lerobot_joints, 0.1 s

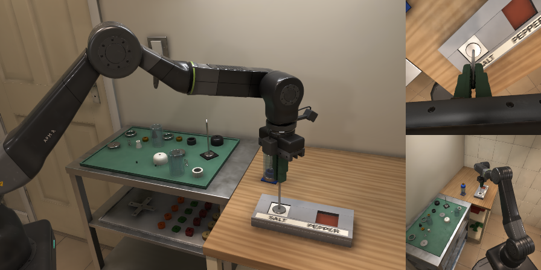R joints 5 59 43 0 78 -13, 738 -130 132, 1 0 -100, 14 -99 0, 5. Torso joints 475. Base. Camera 312 -745 603, 32 85 -43, 92 -38 -7
{"j1.pos": 5.4, "j2.pos": 59.1, "j3.pos": 42.9, "j4.pos": -0.1, "j5.pos": 77.7, "j6.pos": -13.4, "grip.pos": 5, "t1.pos": 475.2, "forward.pos": 0.0, "left.pos": 0.0, "turn_left.pos": 0.0}

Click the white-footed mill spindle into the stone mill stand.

{"j1.pos": 5.4, "j2.pos": 60.1, "j3.pos": 43.6, "j4.pos": -0.1, "j5.pos": 76.1, "j6.pos": -13.4, "grip.pos": 0, "t1.pos": 474.4, "forward.pos": 0.0, "left.pos": 0.0, "turn_left.pos": 0.0}
